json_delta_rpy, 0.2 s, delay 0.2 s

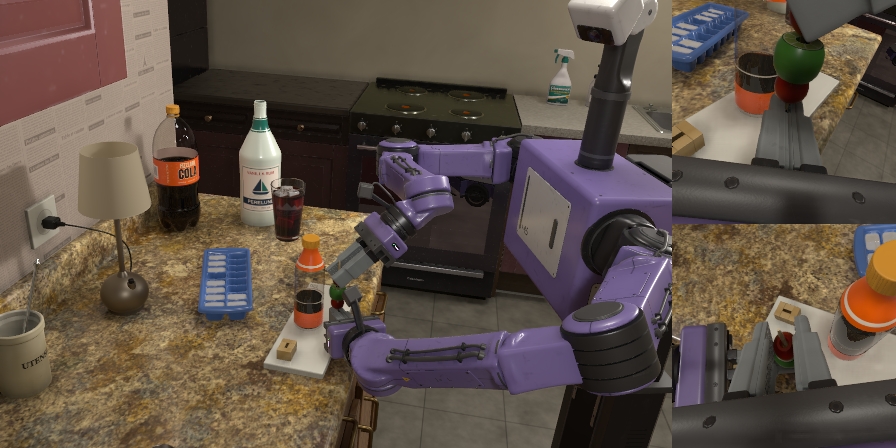R 522 86 166, 75 17 -64, 23 -97 0, 20. L 521 90 82, 21 -95 -21, -98 -21 0, 3. Base. Camera 636 1035 701, -10 -90 -42, -99 9 5

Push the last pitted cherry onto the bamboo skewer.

{"right": {"grip": 0.18}, "left": {"grip": 0.00}}
